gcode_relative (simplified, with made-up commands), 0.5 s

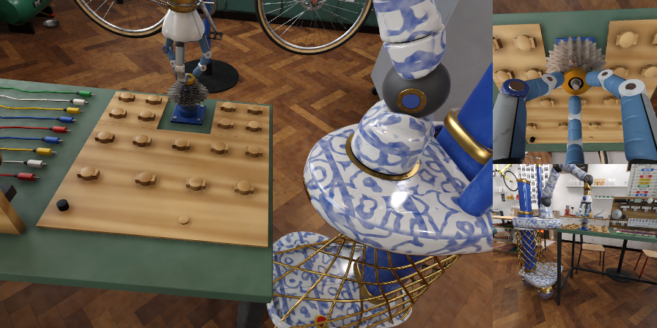R 480 -232 985, 0 0 -100, -74 68 0, 32, tips 0 -24 146, 21 12 146, -21 12 146. Base. Camera 462 483 1401, -15 -69 -71, -99 13 8

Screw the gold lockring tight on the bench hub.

G91 G1 X-0.3 Y-0.4 Z-0.8 A0.0 B0.2 C-2.5 S24.6
M100 (thumb) 0.0 5.2 -0.1
M100 (index) -4.0 -1.8 -0.1
M100 (middle) 4.1 -2.1 0.0
